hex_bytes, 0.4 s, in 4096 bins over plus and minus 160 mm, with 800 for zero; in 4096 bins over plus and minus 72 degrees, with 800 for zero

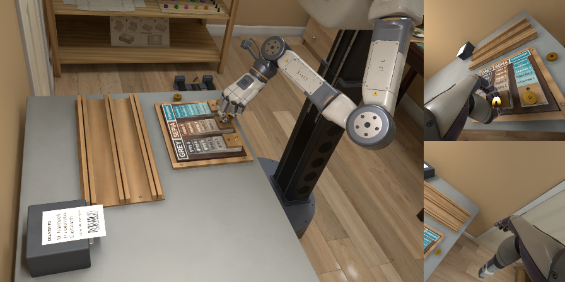R -47 373 1086, 0 100 0, -95 0 -30, 96, tips 15 -12 123, 21 106 124, 4 106 125, -13 107 122, -28 104 102. L 168 676 866, 0 100 -1, 80 1 60, 19, tips 15 -29 124, 24 -63 125, 7 -62 125, -10 -43 56, -22 -42 51. Camera 731, 11 67 74, 99 -17 0

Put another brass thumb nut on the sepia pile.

8008008008008008000008008008008008008008008008008008008008008008008047F7818800800800F6680D7FD80B800800800800800800800800800800800800
